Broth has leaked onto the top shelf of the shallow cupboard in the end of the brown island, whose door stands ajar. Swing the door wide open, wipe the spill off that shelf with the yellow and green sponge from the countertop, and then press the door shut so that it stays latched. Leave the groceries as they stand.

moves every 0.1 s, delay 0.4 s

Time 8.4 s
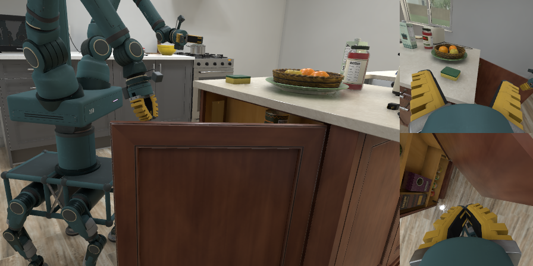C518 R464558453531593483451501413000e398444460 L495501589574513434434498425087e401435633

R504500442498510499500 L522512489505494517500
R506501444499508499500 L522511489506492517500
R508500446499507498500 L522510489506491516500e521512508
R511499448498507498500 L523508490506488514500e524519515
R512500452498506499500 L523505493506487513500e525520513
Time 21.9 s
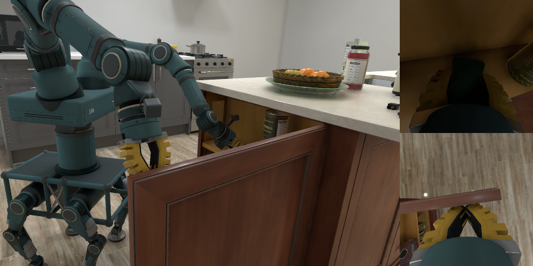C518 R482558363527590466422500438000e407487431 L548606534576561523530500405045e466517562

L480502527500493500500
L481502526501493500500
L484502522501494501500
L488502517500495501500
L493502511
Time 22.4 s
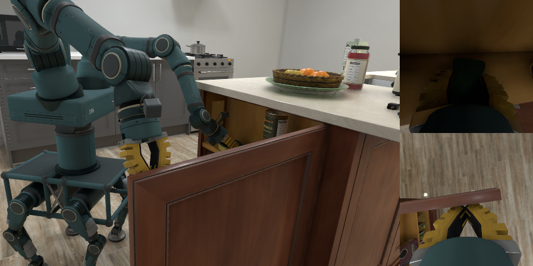C518 R483558363527590466422500438000e407487431 L538606547572562533542499409045e467509567

hold
hold
hold
L498495502
L495488500
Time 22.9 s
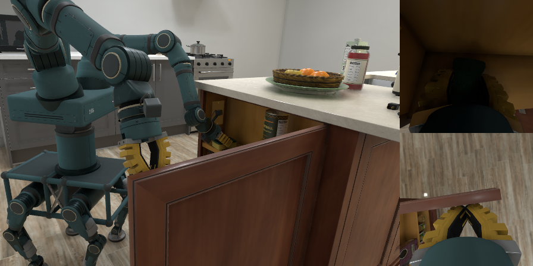C518 R482558363527590466422500438000e407487431 L534606553569562537547500412045e468506569

L486482492
L477479483
L467481474
L460486469
L457488467
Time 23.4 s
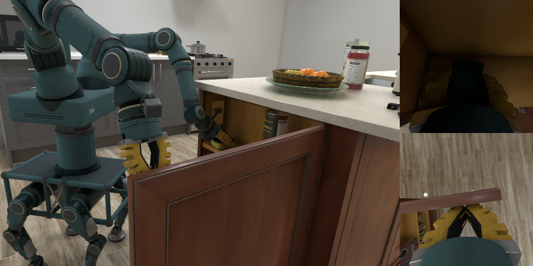C518 R483558363527590466422500438000e407487431 L531602552569562537548500412045e467501569

L459484468
L461477470
L465469474
L474459481501499500500
L482452487
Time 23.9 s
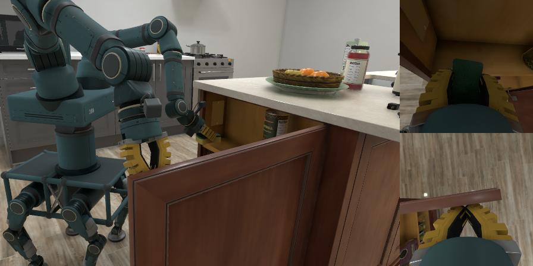C518 R483558363527590466422500438000e407487431 L511594537569562537548500412045e461491560

L490447493500499500500
L495445498500499500500
L498442500
L499443501500499500500
L501443502500498500500
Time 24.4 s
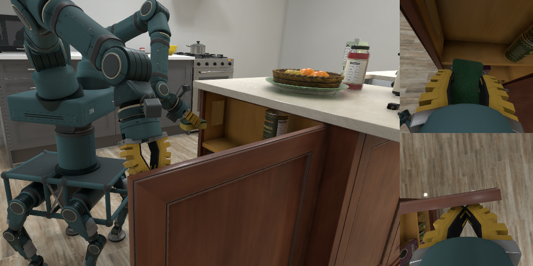C518 R482558363527590466422500438000e407487431 L498572528569562538548500412045e453475559

L503444504
L509448509
L516453515501499500500
L527463523501498500500
R500499500 L534475529
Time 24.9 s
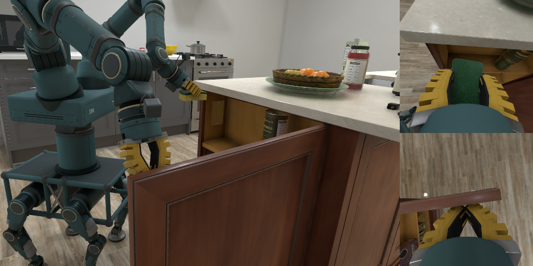C518 R483558363527590466422500438000e407487431 L498542529568562539550500413045e444456570

R500492501499500499500 L541487534
R499483502 L543494537500499499500
R500472501497500498500 L542499536
R503467497495500496500 L542501535500499500500
R511470487492500493500 L543502536
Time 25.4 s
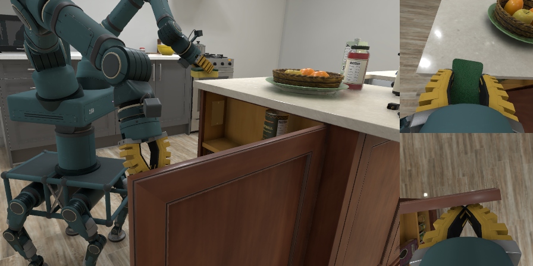C518 R483557363528590465422500438000e407486431 L512525541567562541551501414045e442450582

R519482478491500492500 L542503535
R524495471490500491500 L538507531500499499500
R525506471490500492500 L531512525
R519516478492500494500 L519517517
R512523487495500496500 L510522509
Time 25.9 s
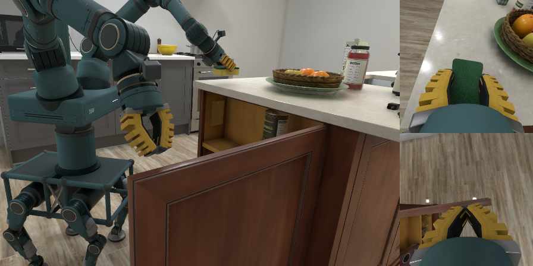C518 R486542359535583456422500438000e406481433 L535525559566562542553501415045e449455590

R505523494 L503519502
R501518497499500499500 L500512500
R500509499 L499506500
hold
hold
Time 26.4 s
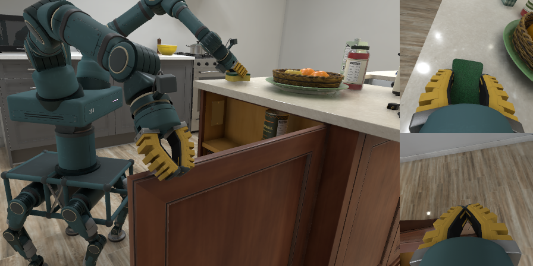C518 R494550349542574447422500438000e413496431 L545534567566561543554501416045e455462591

hold
R496500508501500501500 L500501500500500501540
R491501516503499502500 L500501500500500501540
R485501528505499504500 L500500500500500500540
R482503537507498506500 L500500500500500500535
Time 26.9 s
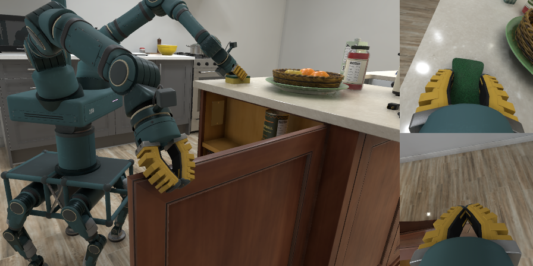C518 R494553349542573447422500438000e414498431 L545535567567561542554500416045e455463591

R481504548508497508500
R480505552509497509500
R483505555510496509500
R485505556510496509500e493472513
R488504557509495509500 L498495498
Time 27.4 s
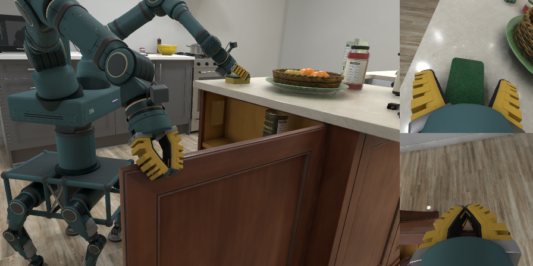C518 R487553364538581455423500436000e407481433 L545535567566562543554501416084e455463591

R490504558507494508500 L495489497
R489504558505494505500 L489479494
R489505558503493502500 L484472493500502500500
R488504556501493500500 L477469496500504500500
R488503555500493500500 L471470501500507500500
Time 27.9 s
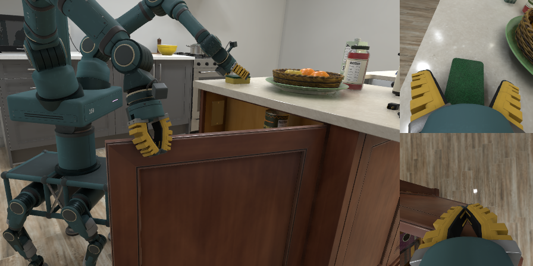C518 R480556393528591471429500430000e403466440 L544534566566562542554501416087e454462591

R489501556500492500500 L465472507500510500500
R491501557500491500500 L461475511500513500500
R494501557500491500500 L460478514500514500500
R497500557500490500500 L461481514500513500500
R500500557500488500500 L470486511500510501500
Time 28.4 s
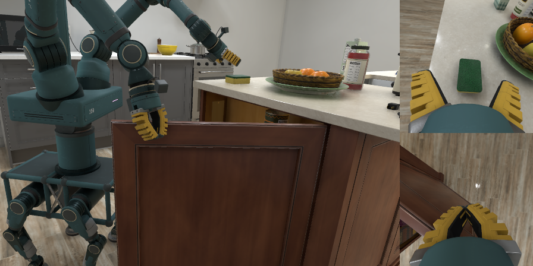C518 R475557423531592477439501421000e401454450 L531518566570562536545501411087e442448598

R502500557500486500500 L481491507500507501500
R506501557500484499500 L492496503
R509500556499483498500
R511500553499483495500
R513501552498483493500
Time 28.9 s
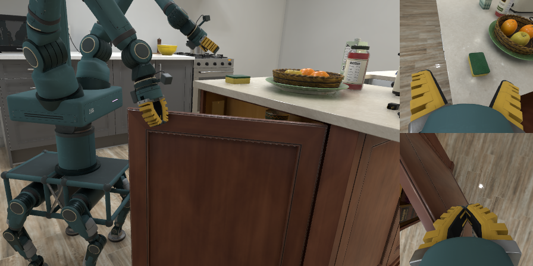C518 R475557453535592483456500410000e404447460 L514509572576562520525501403087e423436611

R514502549499484491500 L500500500
R516503548499484489500
R516507549500484489500
R516509549500484489500
R513510549501484489500
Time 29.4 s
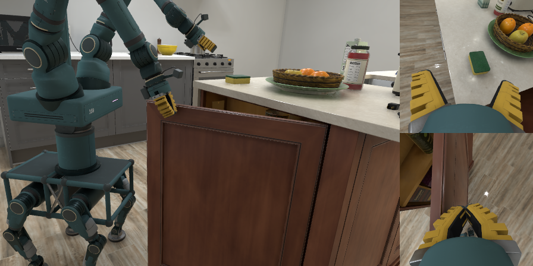C518 R481558481547588493485500401000e411447466 L513509573576562520525501403087e422436612

R510510550502484489500
R509509548502486490500
R510509546502487491500
R511508544502487492500
R511507540502489493500
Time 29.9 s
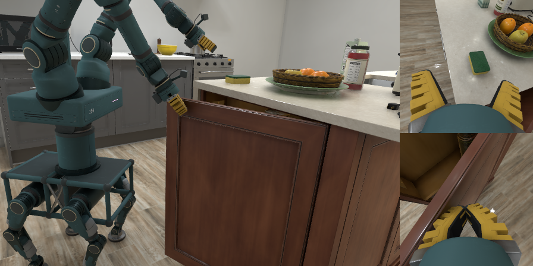C518 R489562507563577509514501401000e423460462 L513509573576562520525501403087e422436612

R512506536502490493500
R512506532502491494500
R511505527502493495500
R510503525502494496500
R509502521502495497500
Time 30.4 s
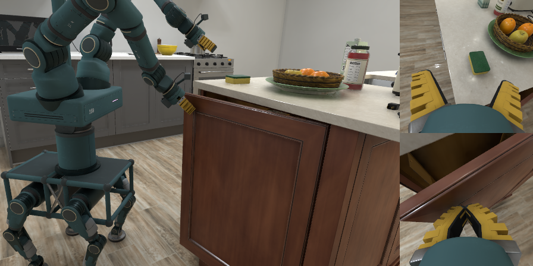C518 R496566529570567525534500406000e435473463 L513509573576562520525501403087e422436612

R509501518
R509500514501498499500
R509500511500498500500
R509500510500498500500
R508500509
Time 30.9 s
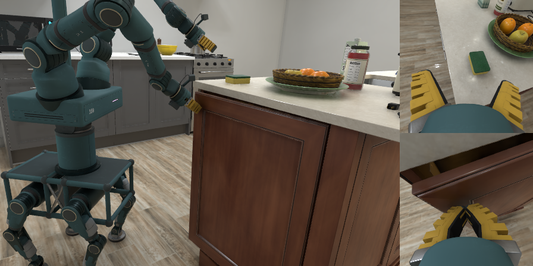C518 R501568541571562534543500410000e442481467 L513509573576562520525501403087e422436612

R507500508500499500500
R506500508
R505500505
R504500503
R504500503
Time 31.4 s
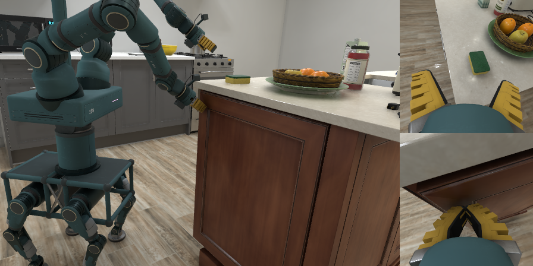C518 R506568546570561536546500411000e444482471 L513509573576562520525501403087e422436612

hold
R503500503500500500500
hold
hold
hold
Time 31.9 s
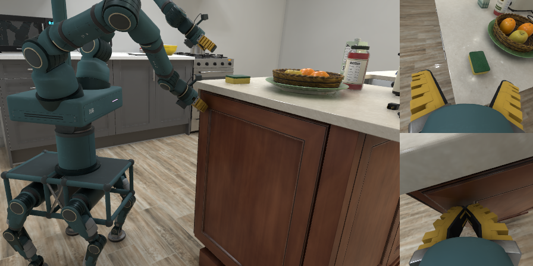C518 R507568547570562536546500411000e445482472 L513509572576562520525501403087e422436612

L501501501
hold
hold
hold
R499500500
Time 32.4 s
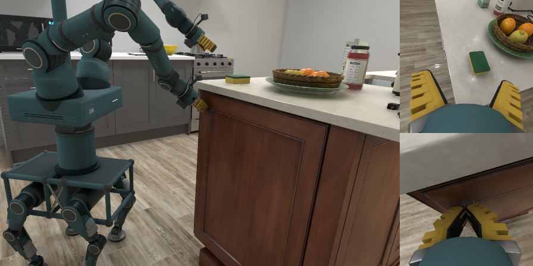C518 R507568547570562537546500411000e445482472 L513509572576562520525501403087e422436612

R494499496500500500510
R486497489
R477495481500500500540
R472489477
R470485475500501500540
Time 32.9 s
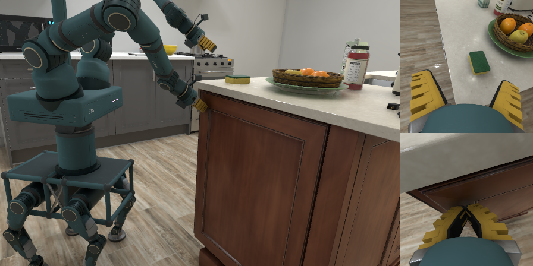C518 R506568546570561537547500412000e444482471 L513509573576562520525501403087e422436612

R470481476500500500538
R471481477500500500535
R479485483 L500500500
R486490489
R494495494
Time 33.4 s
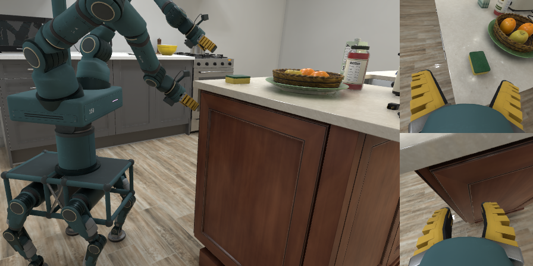C518 R491562535570561537546500411068e434474460 L513509573576562520525501403087e422436612

hold
hold
hold
hold
hold
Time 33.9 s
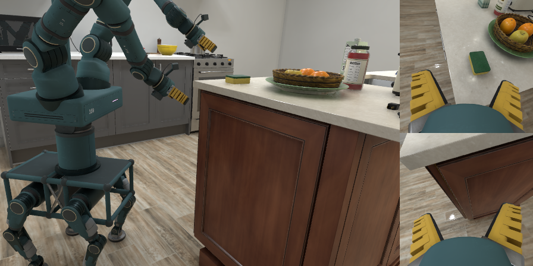C518 R485557530570561536546500411087e426469456 L513509573576562520525501403087e422436612

hold
hold
hold
hold
hold
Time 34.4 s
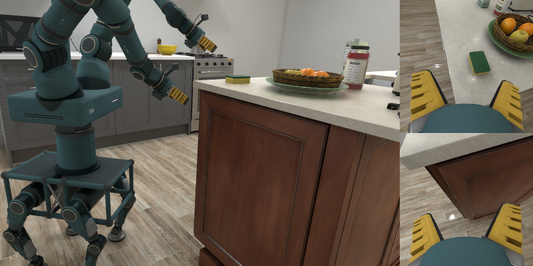C518 R485557530570561536546500411087e426469456 L513509573576562520525501403087e422436612

hold
hold
hold
hold
hold
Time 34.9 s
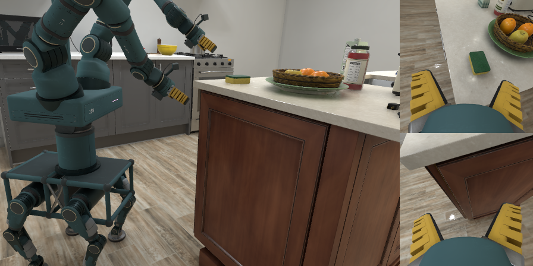C518 R485557530570561536546500411087e426469456 L513509573576562520525501403087e422436612

hold
hold
hold
hold
hold
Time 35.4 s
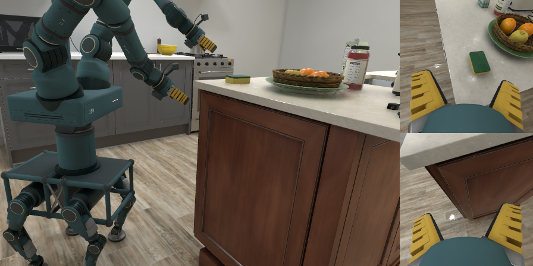C518 R485557530570561536546500411087e426469456 L513509573576562520525501403087e422436612

done
